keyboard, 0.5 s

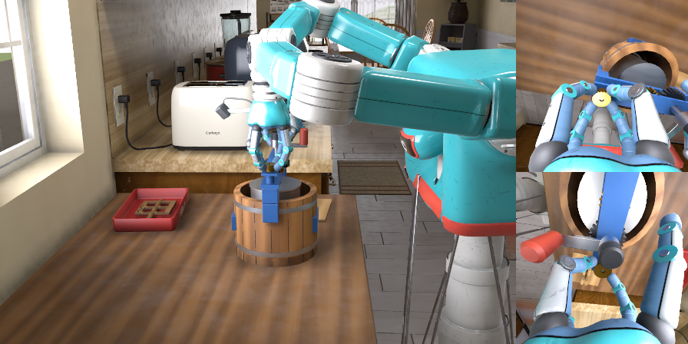R 38 312 1319, 0 100 0, -74 0 67, 25, tips 0 -19 122, 90 0 113, 0 20 123, -90 0 114. L 14 314 1154, -1 100 0, -78 0 63, 24, tips 0 18 122, 19 0 122, 0 -19 122, -19 0 122. Base. Camera 534, -1 28 96, 100 3 0

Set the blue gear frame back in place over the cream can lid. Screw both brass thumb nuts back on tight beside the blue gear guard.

R> f1 q59 x2 thumb 0 2 1 index 6 0 -5 middle 0 -1 0 ring -6 0 -5 L> q59 x3 thumb 0 -3 1 index -2 0 1 middle 0 3 1 ring 3 0 1
